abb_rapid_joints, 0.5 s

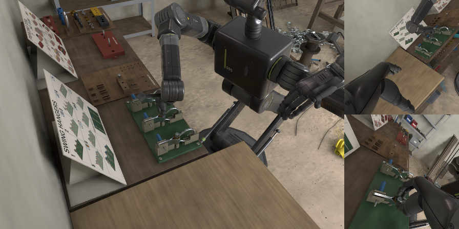R joints 133 -5 -132 72 135 -104 173, 488 -61 79, 0 0 -100, -50 -87 0, 16, tips 15 32 124, 24 62 125, 6 62 125, -10 42 57, -22 41 52. L joints 125 80 -52 108 114 -109 12, 326 367 311, 0 0 -100, -87 49 0, 96, tips 15 12 123, 21 -106 124, 4 -106 125, -13 -107 122, -28 -104 102. Torso joints 172. Base. Camera 999 546 861, -48 -52 -71, -75 67 2
T_ROB_R: MoveAbsJ [133.3,-4.5,-131.9,71.7,134.8,-103.7,172.8], vmax, fine, tool0;
T_ROB_R: g_MoveTo 15.6;
T_ROB_R: Set_thumb [15.2,31.7,124.1];
T_ROB_R: Set_index [24.5,62.4,125.3];
T_ROB_R: Set_middle [5.7,62.3,125.1];
T_ROB_R: Set_ring [-10.1,42.1,57.3];
T_ROB_R: Set_little [-22.2,41.0,52.0];
T_ROB_L: MoveAbsJ [125.1,80.0,-52.0,108.4,114.2,-109.1,12.1], vmax, fine, tool0;
T_ROB_L: g_MoveTo 96.0;
T_ROB_L: Set_thumb [15.1,12.0,123.1];
T_ROB_L: Set_index [21.1,-105.7,124.2];
T_ROB_L: Set_middle [4.0,-106.2,125.3];
T_ROB_L: Set_ring [-12.5,-106.9,121.5];
T_ROB_L: Set_little [-28.1,-104.4,102.2];
Set_torso [171.6];
Set_base [0.0,0.0,0.0];

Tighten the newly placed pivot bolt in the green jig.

T_ROB_R: MoveAbsJ [133.5,-0.8,-124.5,79.9,121.5,-103.5,163.8], vmax, fine, tool0;
T_ROB_R: g_MoveTo 18.1;
T_ROB_R: Set_thumb [15.2,30.3,124.1];
T_ROB_R: Set_index [23.5,63.2,125.3];
T_ROB_R: Set_middle [6.7,63.7,125.1];
T_ROB_R: Set_ring [-10.1,40.8,63.9];
T_ROB_R: Set_little [-21.6,39.5,57.9];
T_ROB_L: MoveAbsJ [125.3,79.8,-51.9,108.2,114.2,-109.4,12.3], vmax, fine, tool0;
Set_torso [170.4];
